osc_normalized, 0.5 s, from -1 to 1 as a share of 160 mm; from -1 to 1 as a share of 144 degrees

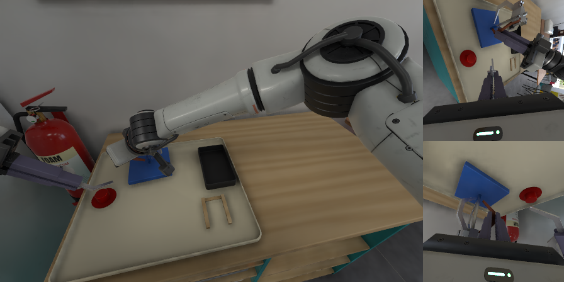R 571 192 101, 54 46 -71, -63 78 2, 10. L 445 278 143, 5 -70 -71, 6 -71 70, 5. Base. Camera 155 -10 472, 77 -9 -63, -12 -99 0

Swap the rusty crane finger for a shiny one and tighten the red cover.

[-0.001, -0.002, 0.067, 0.000, 0.000, 0.000, 1.00, 0.000, 0.000, 0.000, 0.000, 0.000, 0.000, 1.00, 0.000, 0.000, 0.000]
